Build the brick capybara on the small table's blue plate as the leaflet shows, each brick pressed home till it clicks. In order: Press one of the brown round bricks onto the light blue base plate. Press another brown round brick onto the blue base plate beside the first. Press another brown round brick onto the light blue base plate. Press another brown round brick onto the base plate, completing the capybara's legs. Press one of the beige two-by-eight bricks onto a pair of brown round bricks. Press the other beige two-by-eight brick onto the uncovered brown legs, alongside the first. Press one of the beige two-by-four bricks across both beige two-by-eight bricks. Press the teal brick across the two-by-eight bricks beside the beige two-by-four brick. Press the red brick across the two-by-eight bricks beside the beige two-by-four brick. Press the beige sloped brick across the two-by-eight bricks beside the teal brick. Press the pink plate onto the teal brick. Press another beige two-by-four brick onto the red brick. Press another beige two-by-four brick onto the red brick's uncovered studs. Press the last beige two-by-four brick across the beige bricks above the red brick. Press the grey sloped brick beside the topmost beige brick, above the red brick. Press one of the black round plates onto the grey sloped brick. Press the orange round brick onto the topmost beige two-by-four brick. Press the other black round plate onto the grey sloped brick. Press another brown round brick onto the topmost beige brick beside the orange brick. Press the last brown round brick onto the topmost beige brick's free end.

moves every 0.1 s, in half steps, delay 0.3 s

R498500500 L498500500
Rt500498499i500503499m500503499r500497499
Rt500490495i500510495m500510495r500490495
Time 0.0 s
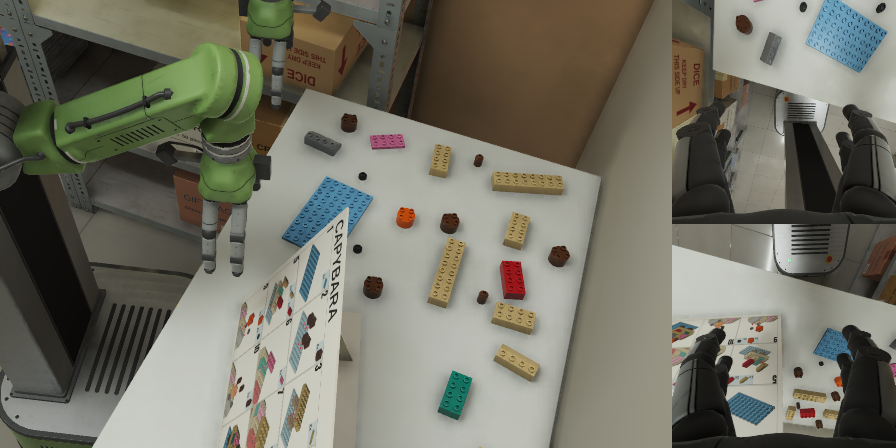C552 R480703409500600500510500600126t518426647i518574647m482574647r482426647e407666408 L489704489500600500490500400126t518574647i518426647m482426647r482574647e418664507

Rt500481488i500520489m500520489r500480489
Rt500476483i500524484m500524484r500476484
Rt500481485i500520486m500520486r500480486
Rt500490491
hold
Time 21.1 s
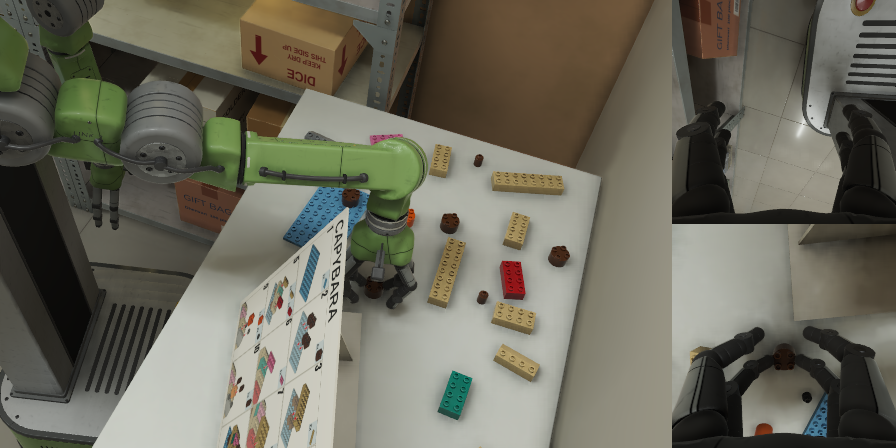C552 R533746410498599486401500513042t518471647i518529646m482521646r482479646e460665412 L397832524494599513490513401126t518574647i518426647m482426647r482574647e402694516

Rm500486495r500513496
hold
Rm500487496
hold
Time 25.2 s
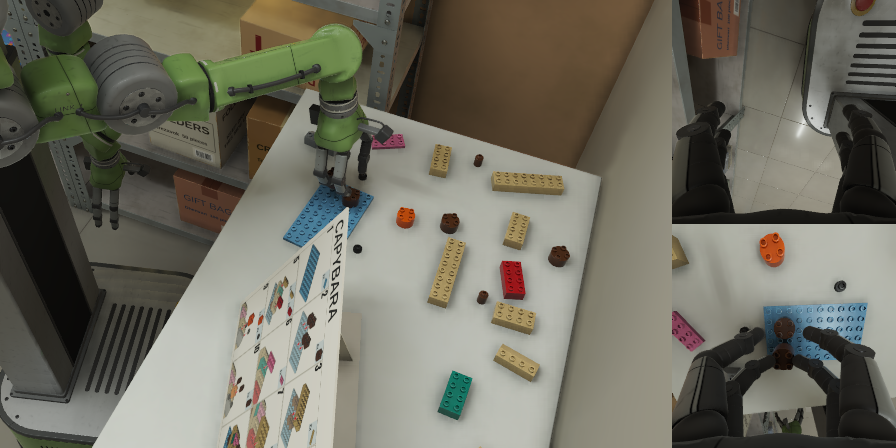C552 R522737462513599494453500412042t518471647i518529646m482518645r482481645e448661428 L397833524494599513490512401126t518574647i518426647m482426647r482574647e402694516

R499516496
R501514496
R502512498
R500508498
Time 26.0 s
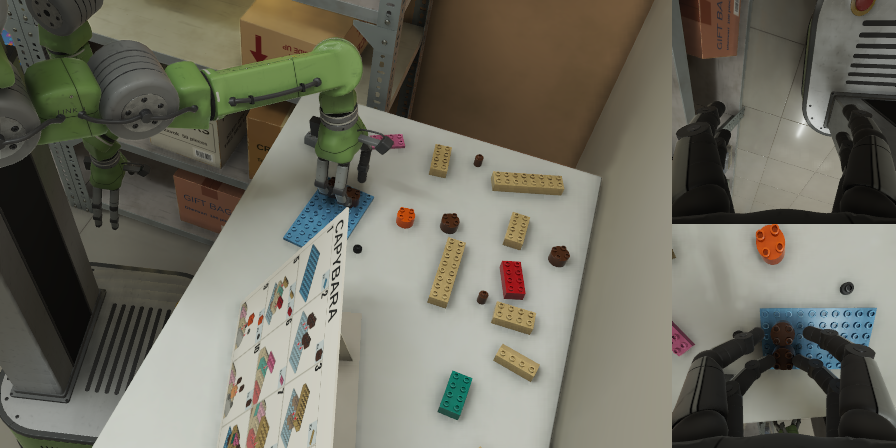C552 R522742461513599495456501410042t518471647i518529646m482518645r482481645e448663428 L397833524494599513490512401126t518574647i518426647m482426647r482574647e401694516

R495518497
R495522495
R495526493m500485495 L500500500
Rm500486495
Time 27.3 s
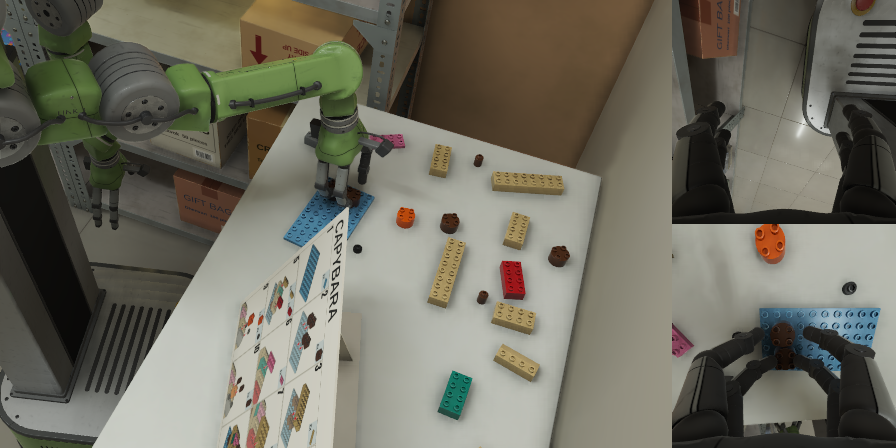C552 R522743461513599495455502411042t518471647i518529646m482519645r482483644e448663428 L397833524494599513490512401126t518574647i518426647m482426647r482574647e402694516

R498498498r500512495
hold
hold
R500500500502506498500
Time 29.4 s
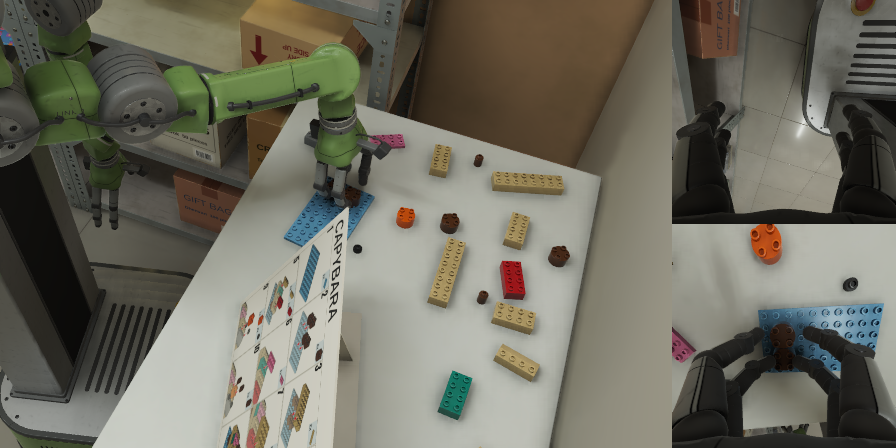C552 R522744461514599496451503413042t518471647i518529646m482517644r482482644e448664428 L397833524494599513490513401126t518574647i518426647m482426647r482574647e402694516

R498494498t500497500i500503500m500503500r500497500
R496492499t500497500i500504500m500510501r500491501
R498480498t500499500i500501500m500511502r500490501
R502468498m500510502r500491501
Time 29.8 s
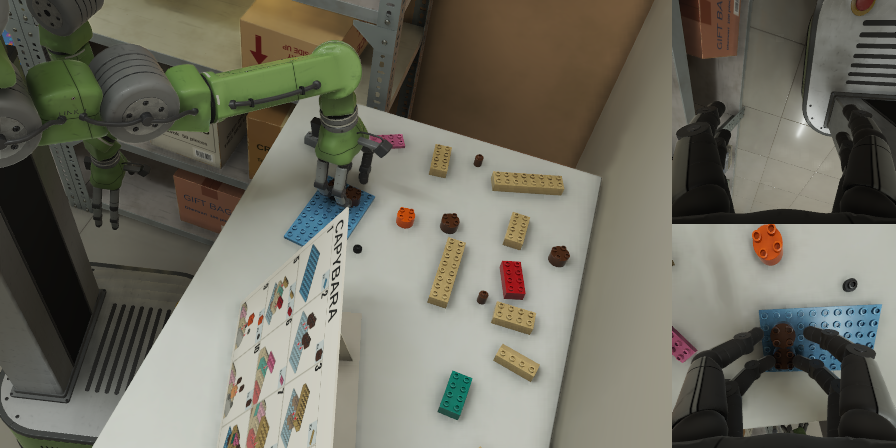C552 R523743462514599495451503413044t518470647i518530646m482518644r482481645e448664428 L397833525493599513490512401126t518574647i518426647m482426647r482574647e401694516

R515456493r500494501
R533450490m500503501
R556462484
R577480477
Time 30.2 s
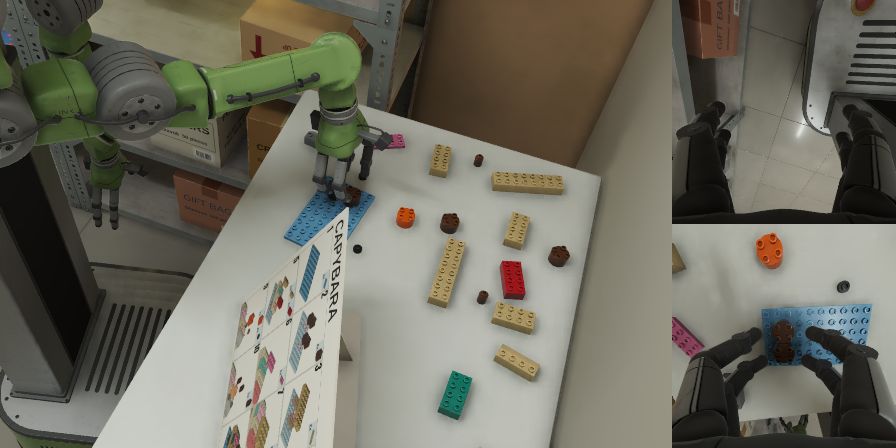C552 R523738461514599495451503413048t518468647i518532646m482529646r482471646e447663427 L397833524494599513490512401126t518574647i518426647m482426647r482574647e401694516

R587492473m500501500r500499500e572492506
R587498473e572494504
R581502476502500498500e570486504 Le502500500
R572502480e563484504
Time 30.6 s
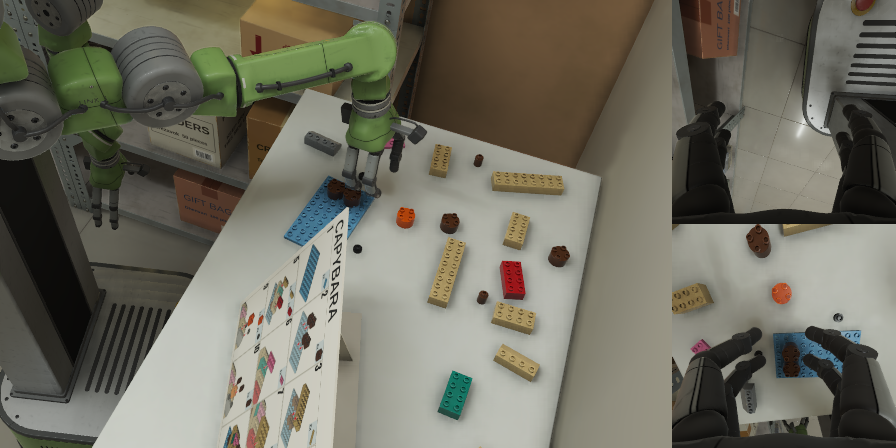C552 R537731458514599495451503413047t518468647i518532646m482531646r482469646e457658429 L397833524494599513490513401126t518574647i518426647m482426647r482574647e402694516

R552500483
R533500488
R513500494
R502498498
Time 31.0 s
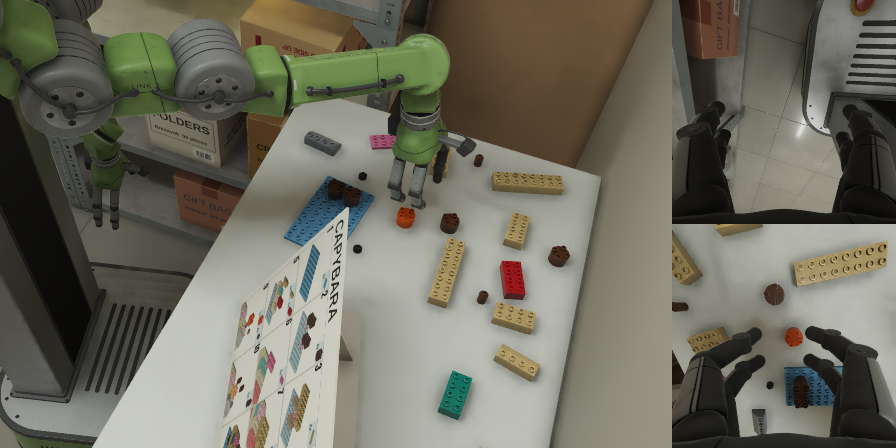C552 R554732453514599496451503413047t518468647i518532646m482532646r482468646e472655430 L397833524493599513490513401126t518574647i518426647m482426647r482574647e401694516

hold
hold
R498500498
R495500497
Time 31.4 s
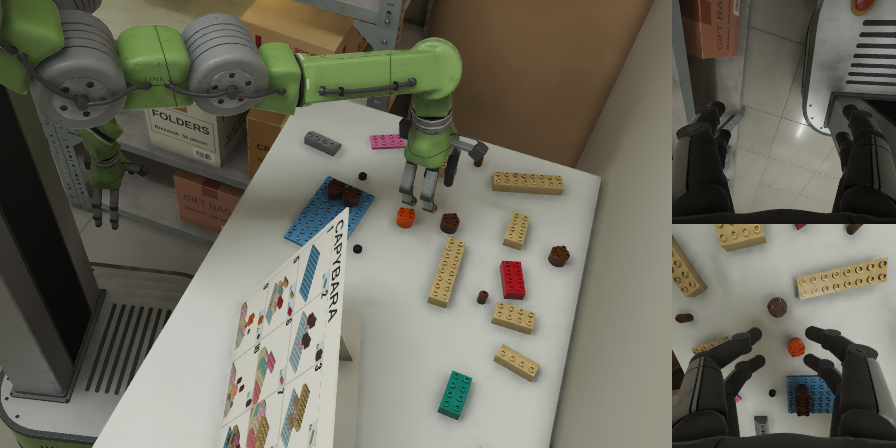C552 R557732452514599496451503413047t518468647i518532646m482532646r482468646e477652430 L397833525494599513490512401126t518574647i518426647m482426647r482574647e401694516

R493500495 B502500502
R491498493 B504500503
R488500492500502500500 B505500504
R488500488 B506500505
R484500486500502500500 B507501506
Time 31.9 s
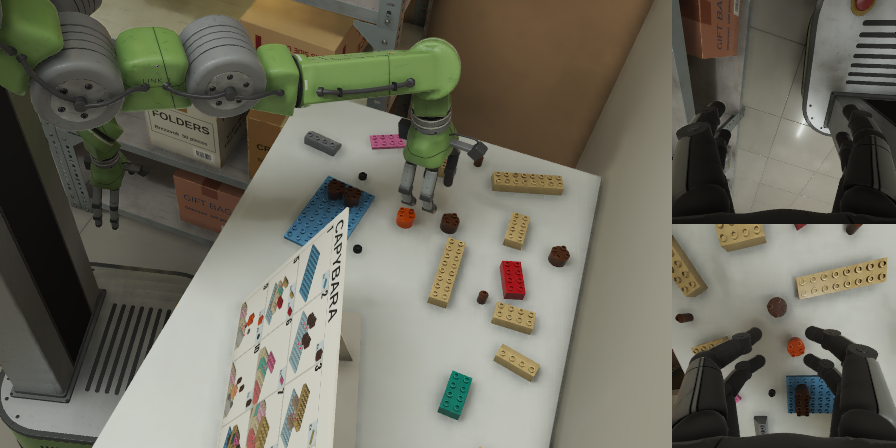C552 R557732452515599496451504413047t518468647i518532646m482532646r482468646e476653430 L397833524494599513490512401126t518574647i518426647m482426647r482574647e401694516

R481498485500504500500 B508501507
R477498483 B509500508
R475498481500504500500 B510500509
R473500478500504500500 B511501509
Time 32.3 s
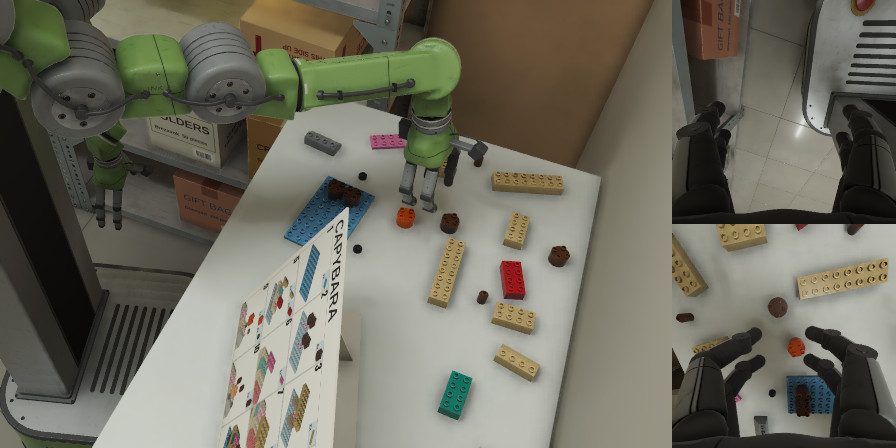C552 R557732452515599496451504413047t518468647i518532646m482532646r482468646e476656429 L399833524493599513492512401126t518574647i518426647m482426647r482574647e403694516

R473500475500504500500 B512501510
R471500477500504500500 B514500511
R469500477500504500500 B514500512
R469500473500504502500 B515501513
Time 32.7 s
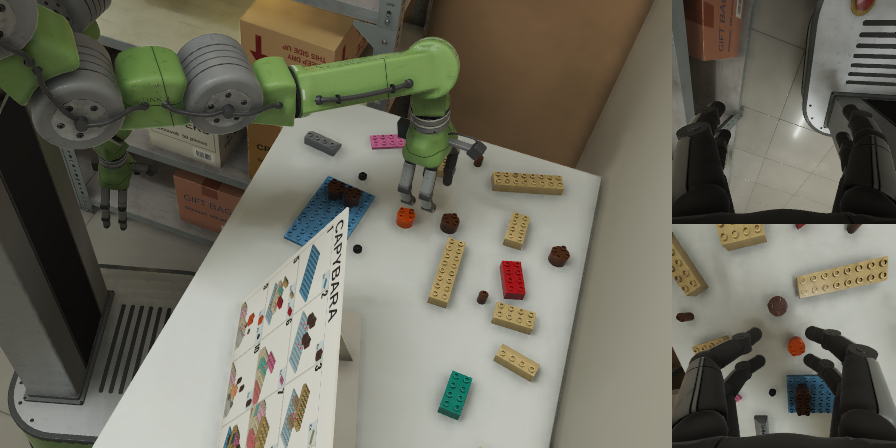C552 R556732452515599496451504413047t518468647i518532646m482532646r482468646e475659428 L401833524493599513494513401126t518574647i518426647m482426647r482574647e405694516

R467500471500506502500 B515501513
R466498473498506500500 B516501513
R464500473498506500500 B516501513
R464500472500506500500 B516501514
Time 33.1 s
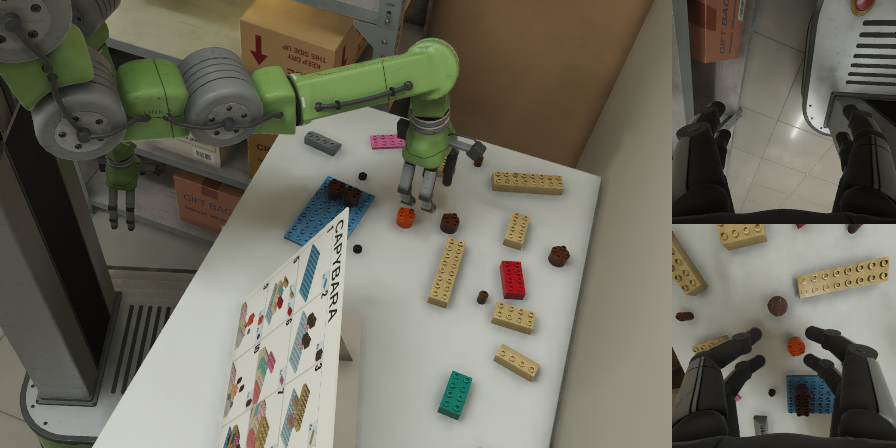C552 R556732452515599496451504413047t518468647i518532646m482532646r482468646e475663427 L405833524492599513498513401126t518574647i518426647m482426647r482574647e410694516

R462500470500506500500 B516501514
R463498470500506500500 B517501514
R463498471 B517501514
R465500471500504502500 B517501515
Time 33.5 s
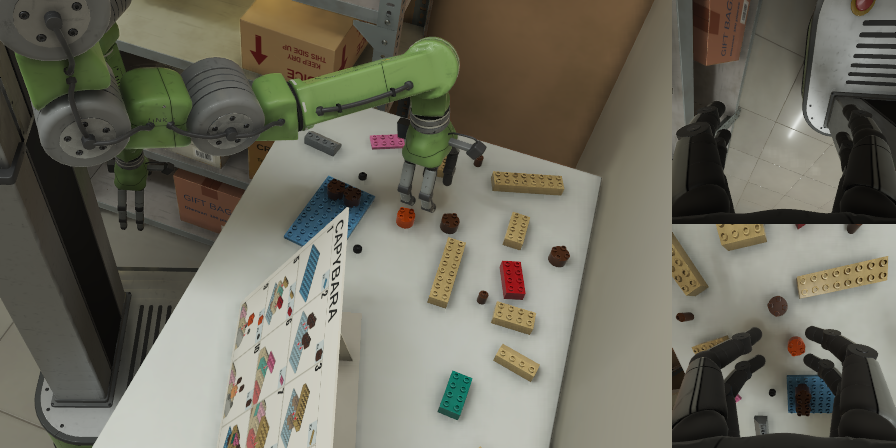C552 R556732452515599496451504413047t518468647i518532646m482532646r482468646e476666425 L409833524492599512502512401126t518574647i518426647m482426647r482574647e414694516

R466502472500506502500 B516501514
R466500474498506500500 B516500513
R464500474498506500500 B515500513
R466498473500506500500 B515501513
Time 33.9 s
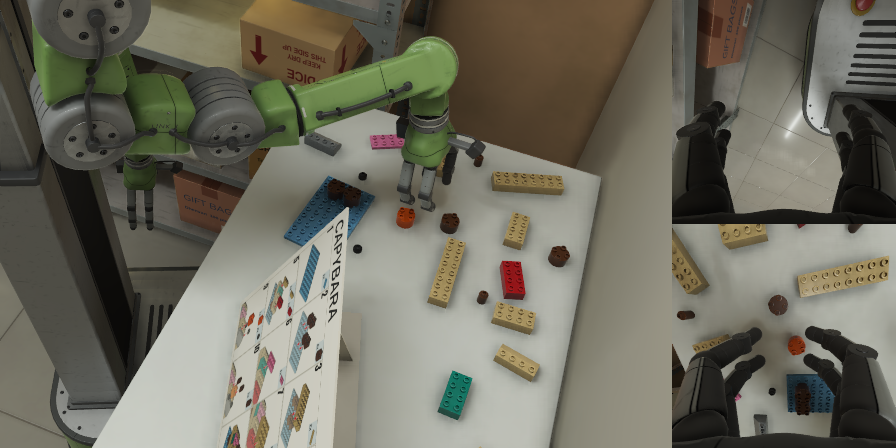C552 R556732452515599496452504413047t518468647i518532646m482532646r482468646e476669424 L414833524491599512506513401126t518574647i518426647m482426647r482574647e419694517

R469498473 B515501512
R471500477500504502500 B514501512
R473502479500504502500 B513501511
R473500478500504500500 B512501510
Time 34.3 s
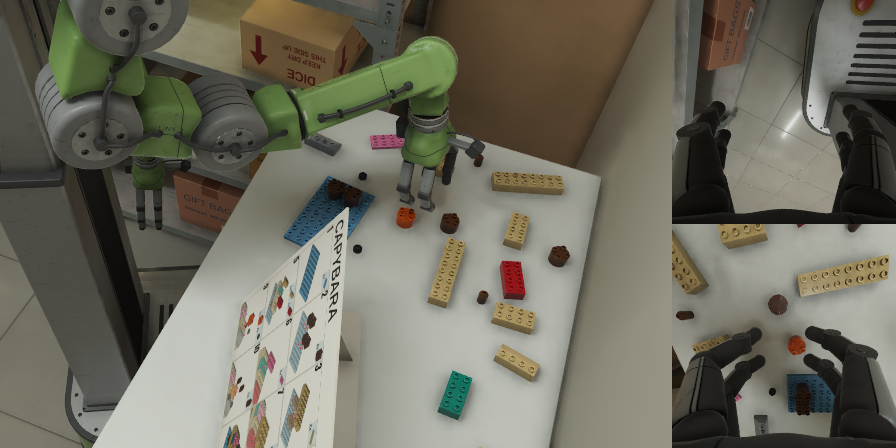C552 R556732453515599496451504413047t518468647i518532646m482532646r482468646e477670423 L418833524491599512510513401126t518574647i518426647m482426647r482574647e424694517

R475498480500504500500 B511500509
R477500482500504500500 B510500509
R479500484 B509500508
R483500486498502500500 B508500507
